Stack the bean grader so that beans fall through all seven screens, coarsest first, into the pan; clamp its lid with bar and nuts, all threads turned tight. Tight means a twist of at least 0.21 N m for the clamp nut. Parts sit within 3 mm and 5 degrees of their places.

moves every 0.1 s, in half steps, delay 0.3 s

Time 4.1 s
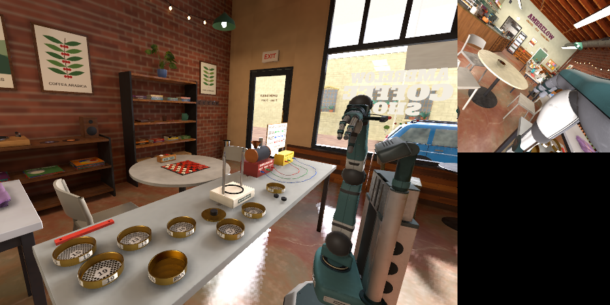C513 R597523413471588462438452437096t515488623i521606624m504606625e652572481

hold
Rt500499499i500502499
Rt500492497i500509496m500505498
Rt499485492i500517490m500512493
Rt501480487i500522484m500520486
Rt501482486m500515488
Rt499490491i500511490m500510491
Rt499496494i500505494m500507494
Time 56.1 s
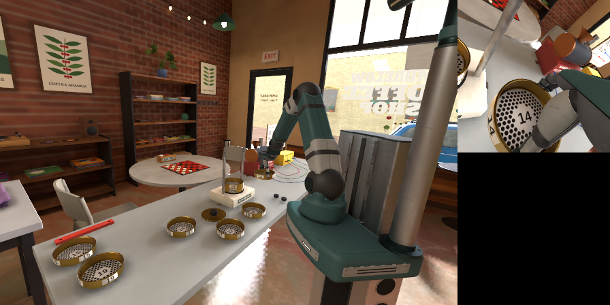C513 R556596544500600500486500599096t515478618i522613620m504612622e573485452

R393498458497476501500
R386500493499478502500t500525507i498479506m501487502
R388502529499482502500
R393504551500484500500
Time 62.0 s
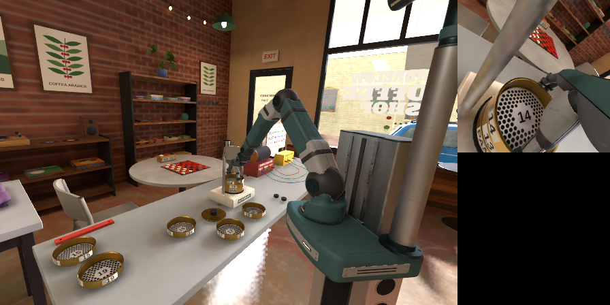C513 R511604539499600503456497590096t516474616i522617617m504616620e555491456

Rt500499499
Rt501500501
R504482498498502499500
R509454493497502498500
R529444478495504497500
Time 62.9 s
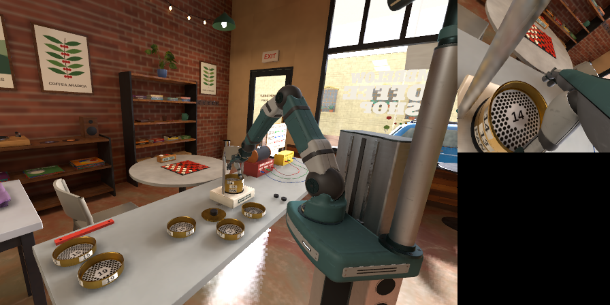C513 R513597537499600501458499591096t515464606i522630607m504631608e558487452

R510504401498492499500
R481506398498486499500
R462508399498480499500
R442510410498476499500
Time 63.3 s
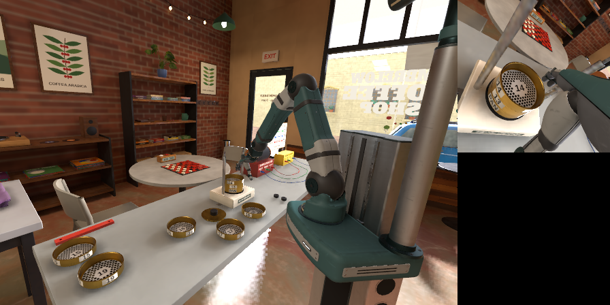C513 R525594521499600501461499592096t515464606i522630607m504631608e565479439

R423510422498474499500
R406508447497476501500
R395508473497478501500
R399508494499480502500
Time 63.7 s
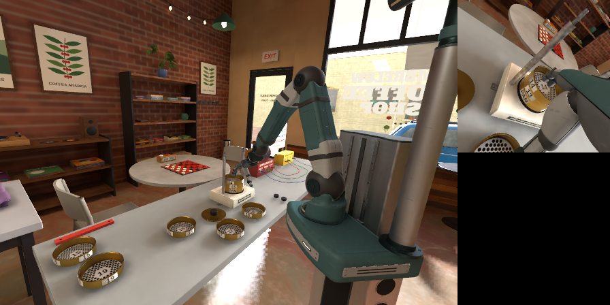C513 R517595500500600501447499585096t515464606i522630607m504631608e564475429

R413506502500486500500
R441502502499492502500
R470500499
hold
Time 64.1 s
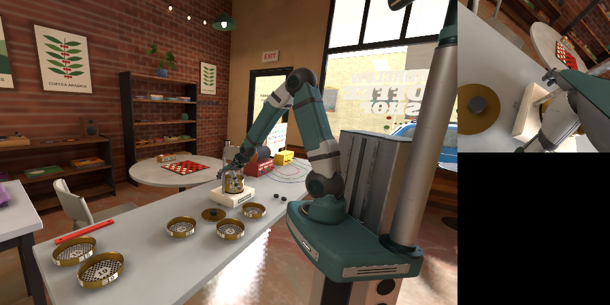C513 R498597495500600500435500576096t515464606i522630607m504631608e556478432

hold
hold
hold
B502500500
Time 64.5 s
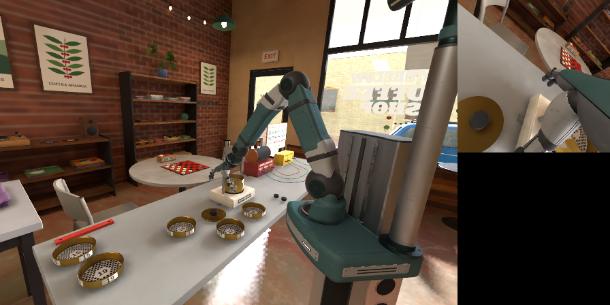C513 R493597496500600500433500575096t515464606i522630607m504631608e555479433

B511500500
B525500500
B536500500
B537500500
B525500500
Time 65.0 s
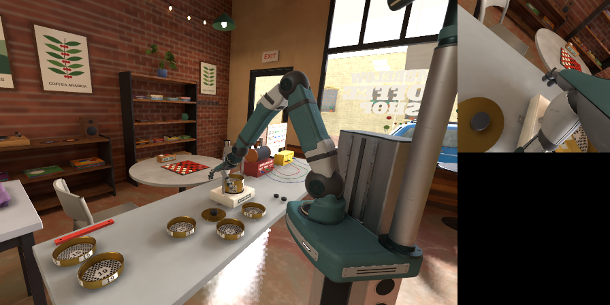C513 R491597495499600500433500575096t515464606i522630607m504631608e550479432

hold
hold
hold
hold
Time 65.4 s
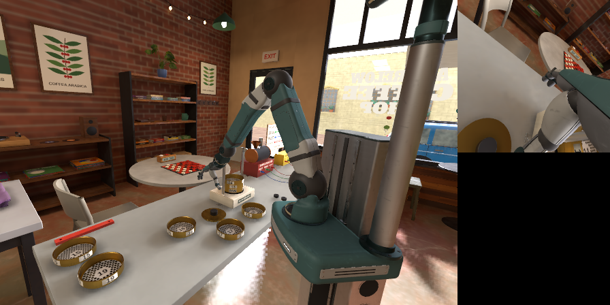C513 R478597494500600500433500575096t515464606i522630607m504631608e540479431

R472504481500492500500
R447504460500484500500
R424506444500478500500
R413508435502476501500
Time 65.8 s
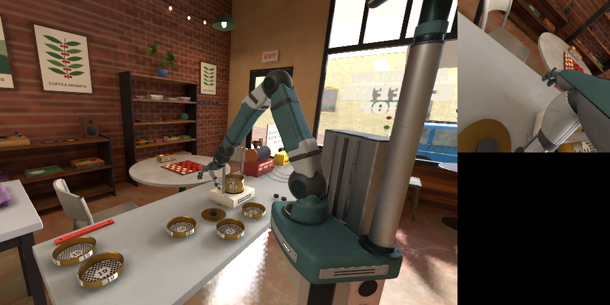C513 R478597494500600500433500575096t515464606i522630607m504631608e540479431

R409510430501476503500
R407510426499476502500
R404510427499478502500
R404508427499478502500
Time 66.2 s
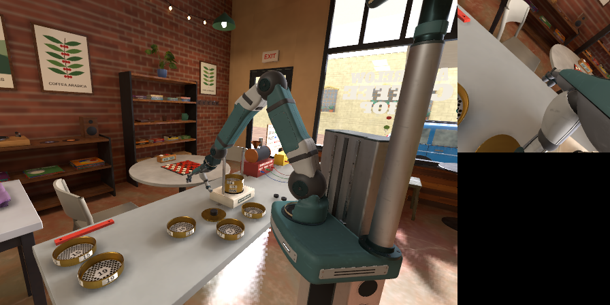C513 R462599482500600500422500563096t515464606i522630607m504631608e532481429

R407508426501478503500
R407510426501478503500
R407510426501480503500
R405508425499480502500
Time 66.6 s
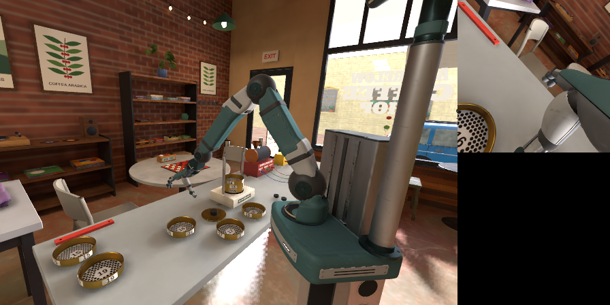C513 R443600468499600500413500550096t515464606i522630607m504631608e523485427

R407508426499482502500
R407508426501482503500
R408510427501482503500
R407510429501484503500
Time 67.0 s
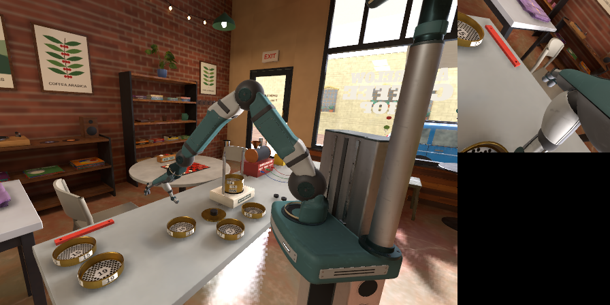C513 R427602456499600500407499538096t515464606i522630607m504631608e515489424

R407510429499484502500
R407508429499486502500
R408508427501486503500
R410508428501486503500
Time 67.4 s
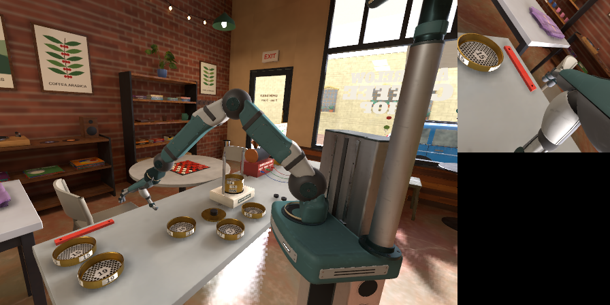C513 R408604442498600500403498526096t515464606i522630607m504631608e504497420

R409510430501488503500
R407510429499488502500
R409516430501488503500
R415524436501490503500
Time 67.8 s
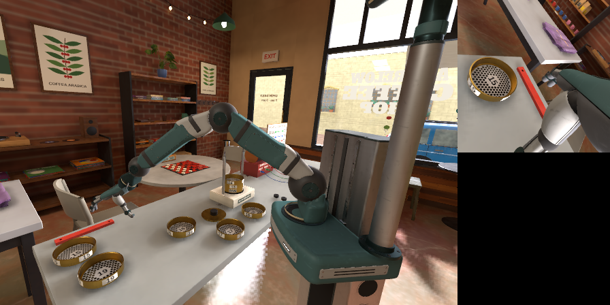C513 R387606426498600500401498514096t515464606i522630607m504631608e492513414

R440540455501494503500
R468550476
R487534490
R495512497501500503500
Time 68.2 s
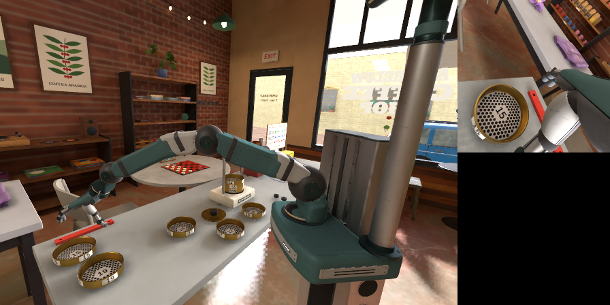C513 R370609414497600500400497507096t515464606i522630607m504631608e484528409

R500500500
hold
hold
R500500500
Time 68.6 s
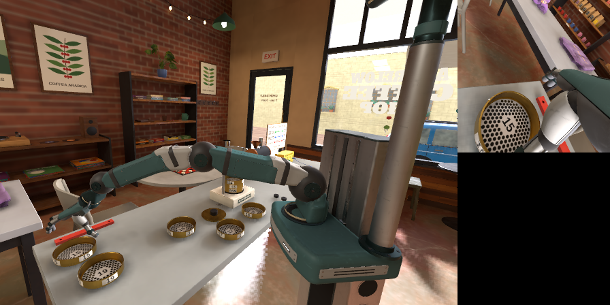C513 R366616410497600500400497506096t515464606i522630607m504631608e481538408

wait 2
R502530497500500500500
R503558495
R502572497
R501560498
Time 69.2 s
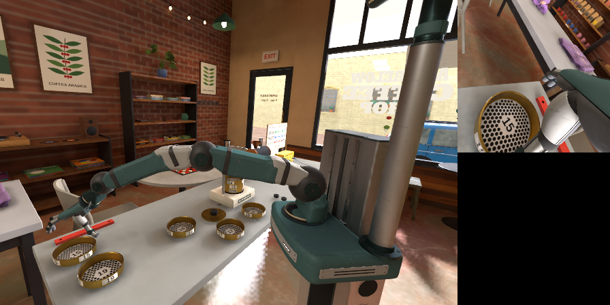C513 R366616410496600500400496506096t515464606i522630607m504631608e481538408

R501536498
R500514500
hold
hold
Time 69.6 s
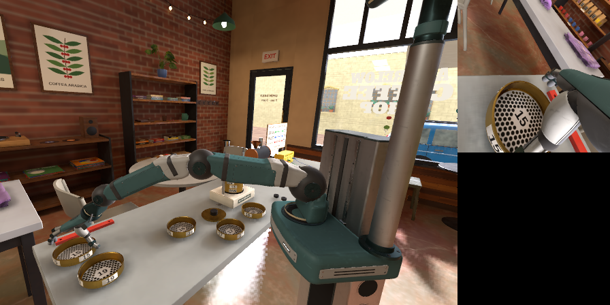C513 R367628410496600500400496505096t515464606i522630607m504631608e480545408

hold
Rt500504504i500495505m500495505
Rt500505505
Rm500495504
Rt500504503i500494504m500494504
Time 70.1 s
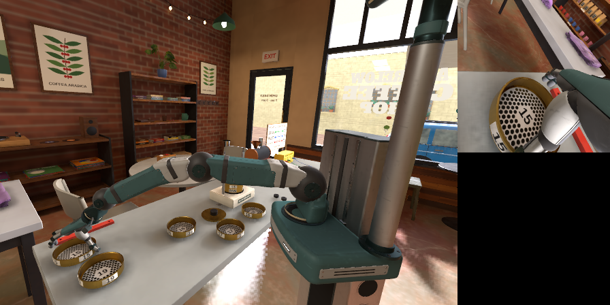C513 R367630410496600500400496505096t515464606i522630607m504631608e480546408

Rt500502501i500494504m500494504
Rt500498498i500495504m500495504
Ri500496503m500495503
Ri500496503m500495503
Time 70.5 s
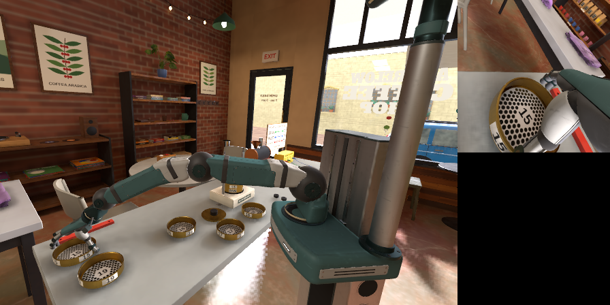C513 R367630410496600500400496505096t515468611i521623613m504624614e480546408

Ri500495504m500495504
Ri500496503m500496503
Ri500500499m500496503
Rm500495503
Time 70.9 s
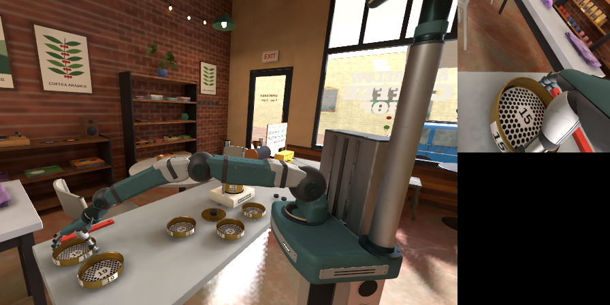C513 R367630410496600500400496505096t515466609i521618616m504618618e480546408

Ri500502499m500495503
Rt500501501i500502499m499500500
Rt500509506i499494503m500497500
Rt500518510i499487504m500493500
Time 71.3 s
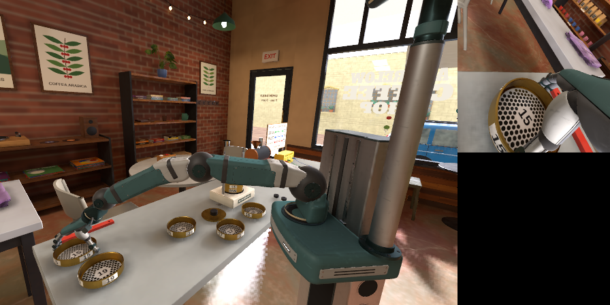C513 R367630410496600500400496505096t515466609i521617617m504613622e480546408

Rt500518510i499487505m500492501
Rt500514507i500490504m500490502
Rt500514507i500488505m500488503
Rt499514506i500485505m501486503
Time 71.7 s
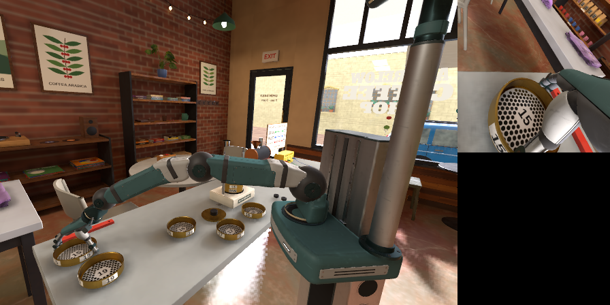C513 R367630410496600500400496505096t516473614i521613619m504612622e480546408

Ri500483505m501485503
R500496500t498514505m501485503
R500474500i499482506m501484503
R500446500499500497500
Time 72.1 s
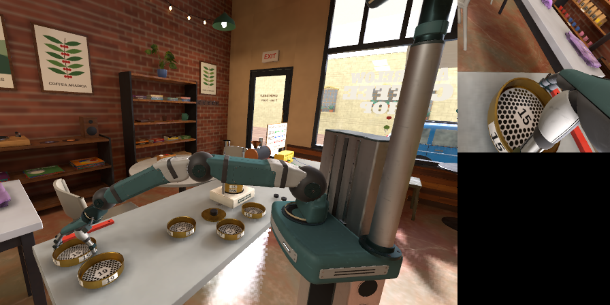C513 R367630410496600500400496505096t516476617i521613619m504612623e480546408

R500420500t497515505i499481505m500483502
R499406502499500497500t497516505i499479505
R499402502499500497500
R499404502499500497500
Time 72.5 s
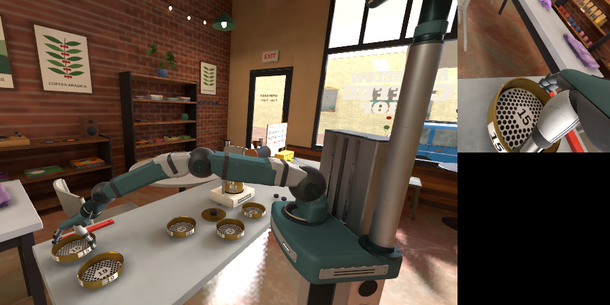C513 R367621409497600500400497506096t516476617i522613620m504611623e481540408

R500418500499500497500t497516505m501482502
R500438500
R500466500
Rt496514505i499479506
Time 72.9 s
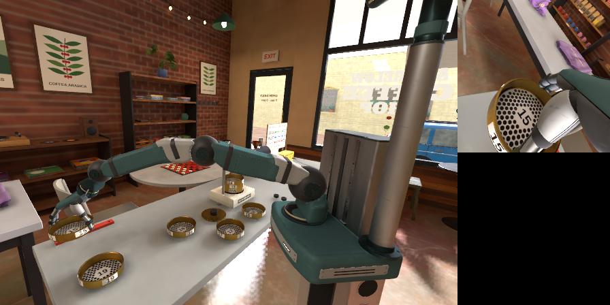C513 R367604410499600499400499506096t516477617i522612620m503611623e482533408

hold
hold
B496500500
Rt497514504i499479505 B484500500
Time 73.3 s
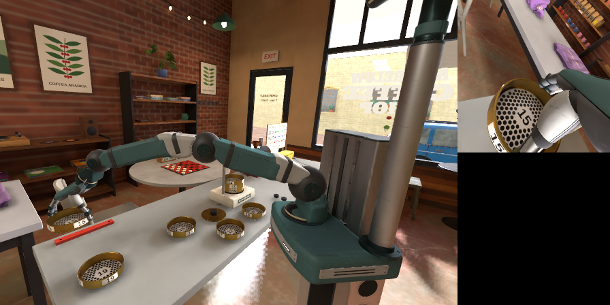C513 R367597410499600499400499506096t515476617i522612620m504611623e483530408

B468500500
R506494501500500500500 B454500500
R504494500t497512504i499478505m501481502 B446500499
B445500499
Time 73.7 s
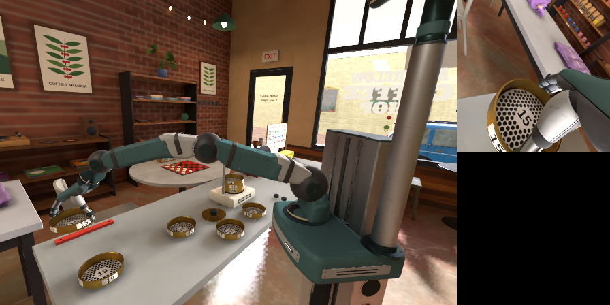C513 R372598410500600499400500506096t515476617i522612620m504611623e489531409

B449500499
B460500500
B476500500
hold
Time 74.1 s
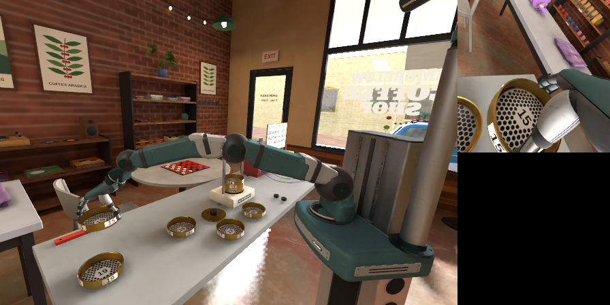C513 R395597413500600499400500506096t515476617i522612620m504611623e511531411

hold
Ri498477506m501480503
hold
hold
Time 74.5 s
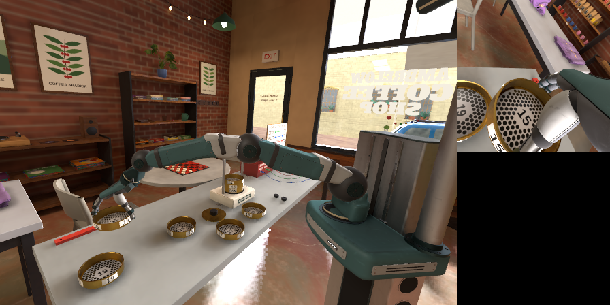C513 R400598414500600499400500506096t515476617i522612620m504611623e517531412

hold
R528498519500502500500
R559494537500506500500
R585490553500510500500
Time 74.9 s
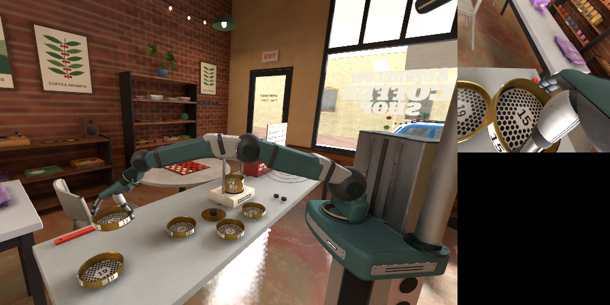C513 R400598414500600499400500506096t515476617i522612620m504610624e517531412

R594492558500510500500
R598496562501512498500
R600494563499512497500t498513504i499476505m501479502
R600494566499514497500
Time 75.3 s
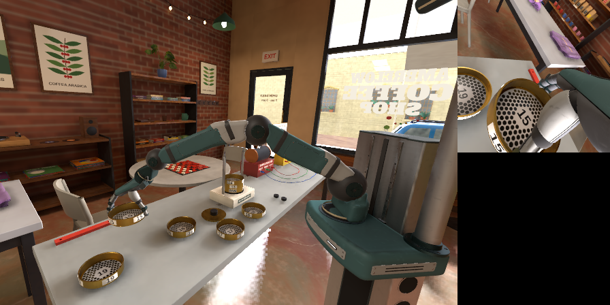C513 R413597422499600499401499511096t516476617i522612620m504610624e523516414

R599494565501514498500
R600494563501514498500
R601494564499514497500
R600494566499516497500
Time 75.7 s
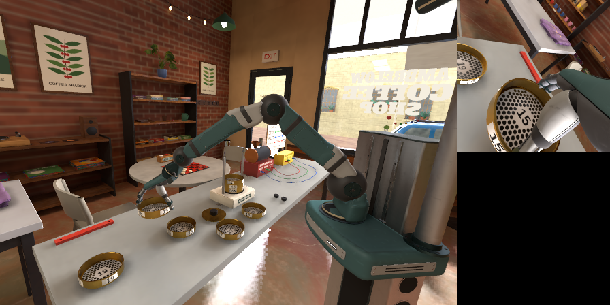C513 R433596435499600499402499520096t516476617i522612620m504610624e536499419

R599494565499516497500
R599494565499518497500
R599494565499518497500
R600494566501520498500
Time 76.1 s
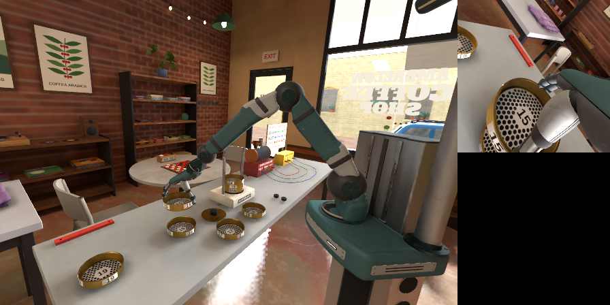C513 R454595447499600499405499530096t517476617i522612620m504610624e548489422

R600494566501520498500
R602494567501522498500
R599494568499522497500t496513504i499475505m502480502
R599494568499524497500
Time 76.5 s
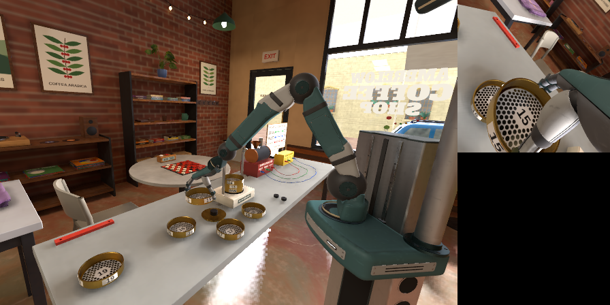C513 R477593461499600499410499544096t517476617i522612620m504610624e563480425

R600494571501526498500
R597492576501526498500
R591492582501528498500
R583494591499528497500
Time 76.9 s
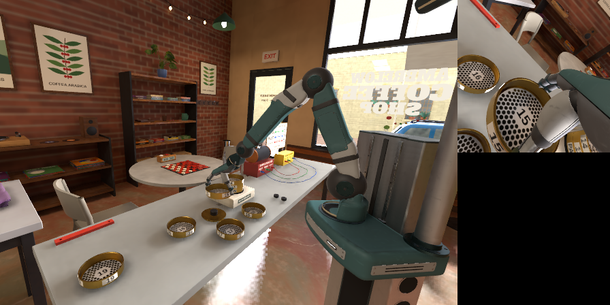C513 R497592474499600499419500558096t517476617i522612620m505610624e573476425

R577496599501528498500
R570494606501528498500
R566494609501526498500
R563492609501526498500
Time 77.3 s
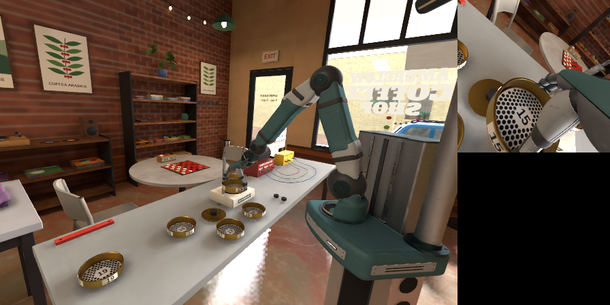C513 R512591488499600499430500571096t517476617i522612620m505610624e578475427

R561494606501524498500
R555494593501520498500
R544496575501516498500
R526496546
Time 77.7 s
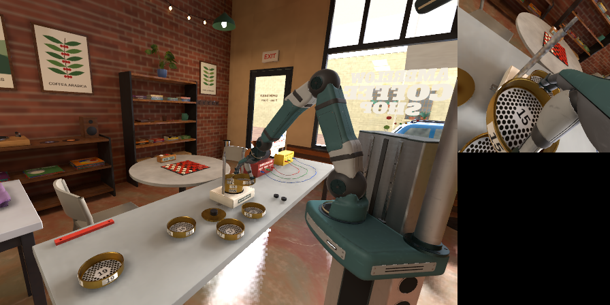C513 R526590511500600499446501584096t517476617i522612620m505610624e580477435

R512498519
hold
hold
hold
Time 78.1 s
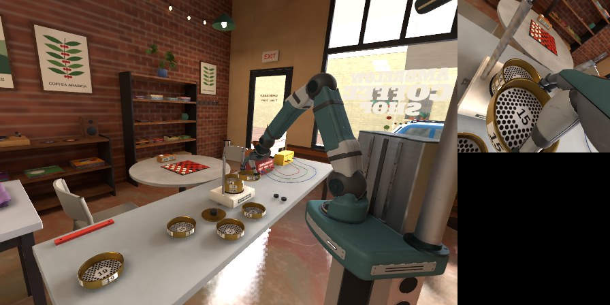C513 R531590520500600499452501588096t517476617i522612620m505610624e581478439

hold
R475500522500498500500
R448502546500496500500
R425504565500494500500
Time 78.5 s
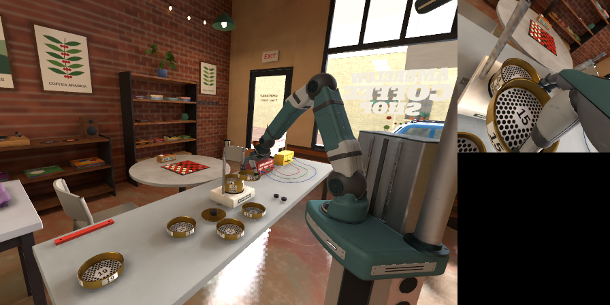C513 R532590521500600499452501588096t517476617i522612620m505610624e581478440

R418502568502494501500
R426500559502494501500
R442502547
R466500526502498501500
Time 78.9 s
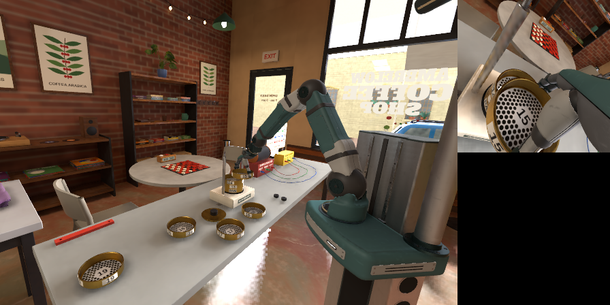C513 R519590532500600499449501586096t517476617i522612620m505610624e574485449

hold
R498498499
hold
hold
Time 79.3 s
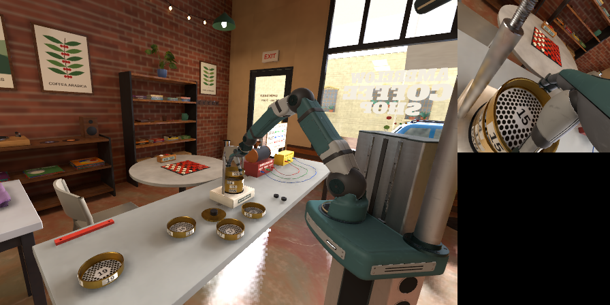C513 R511591539500600499447501585096t517476617i522612620m505610624e569490454

hold
hold
hold
hold
R498504503498500499500
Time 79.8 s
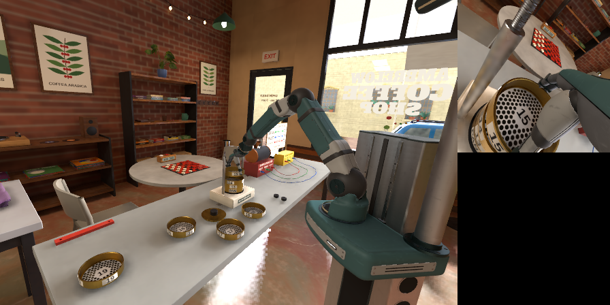C513 R511591539500600500447500585096t517476617i522612620m505610624e569490454

R499512506
R499516506497500498500
R499516502495500497500
R500514500
R500512500
R499508502
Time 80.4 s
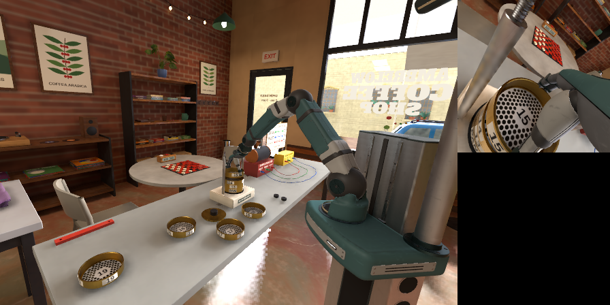C513 R511593540501600498447502585096t517476617i522612620m505610624e568492456

R498506503
R498506503502500501500
R500504500503500502500
R501504498507500504500
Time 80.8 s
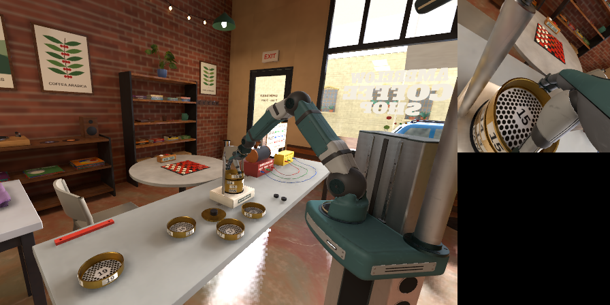C513 R510596540502600497447504585096t517476617i522612620m505610624e567493457

R502504497507500504500
R502506497505500503500
R502506497505500503500
hold
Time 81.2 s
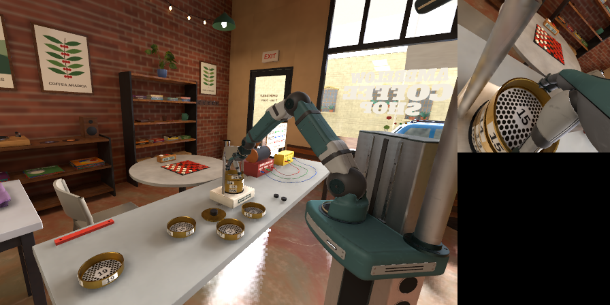C513 R510597540500600500447500585096t517476617i522612620m505610624e567493457

R501502498
hold
hold
Rt500508504i499488504m500490502
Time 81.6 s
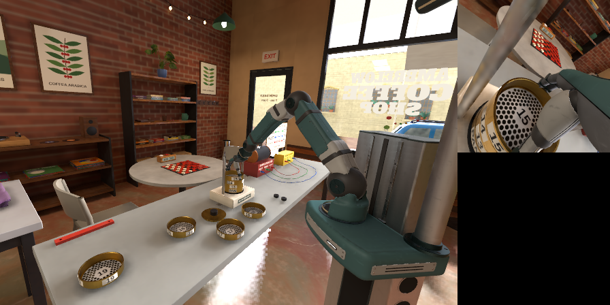C513 R510598540498600503447496585096t517476617i522612620m505610624e568493457

Rt500501500i500500501m500500501
Rt503498499i500502499m500502499
Rt501497497i500503497m500504497
Rt499492494i500509492m500517487
Rt498488487i499512490m500522482
Rt495491489i499514489m500514487
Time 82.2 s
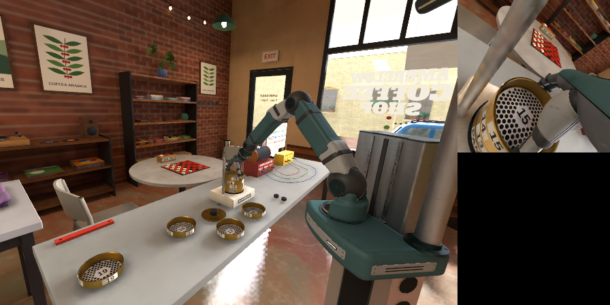C513 R511598540498600503447496585096t518475617i523615619m505613624e568493456

Rt497496495i499508494
Ri499503498m499499500
hold
R504484498498502499500
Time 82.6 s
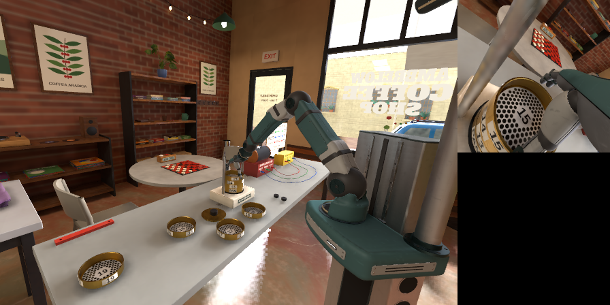C513 R511598540498600503447497585096t515463605i522628608m505632608e568493457

R510456492495502497500m500499500
R531442474495502497500
R559456451497504498500
R572476429498504499500
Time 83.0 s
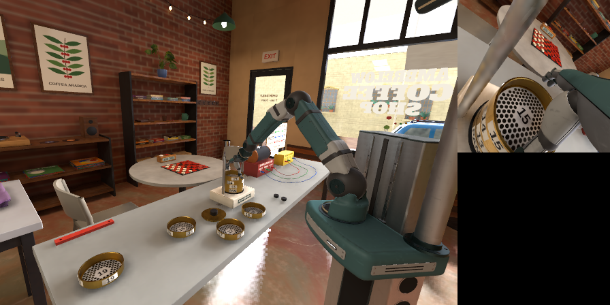C513 R511596539498600502447498585096t515463606i521630607m504631608e569491455

R566488411
R543494400498498499500
R514498390498490499500
R487502388500484500500
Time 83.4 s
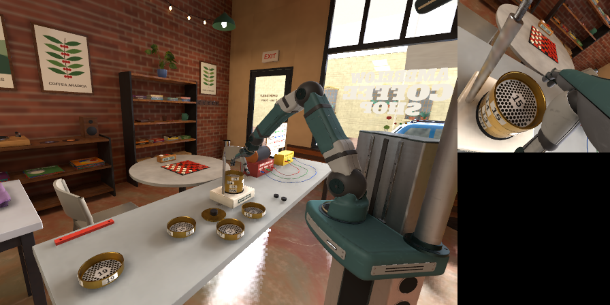C513 R521588530499600500449500586096t515463606i521630607m504630608e575483446

R466504389500480500500
R447508397500476500500
R430514405498474499500
R415522415500472500500
